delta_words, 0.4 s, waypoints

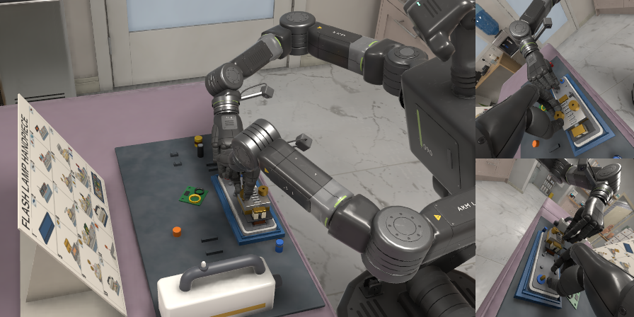R 24 896 1145, 3 96 -26, 12 -26 -96, 3, tips 15 34 124, 16 61 125, 6 44 74, -10 40 66, -21 39 60. L 40 848 1025, 0 100 -1, 28 -1 -96, 11, tips 17 -33 124, 25 -61 126, 6 -58 126, -10 -42 56, -22 -41 51. Camera 950, 2 60 80, 100 -3 0

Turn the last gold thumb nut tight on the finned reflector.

R down 9 away 2 tipaway 0 open 16t498485502i500500500m500500500r500500500l500500500 L left 1 near 1 cw 37 tipright 1 close 11t498476490i496517493m499514493r500499500l501500500
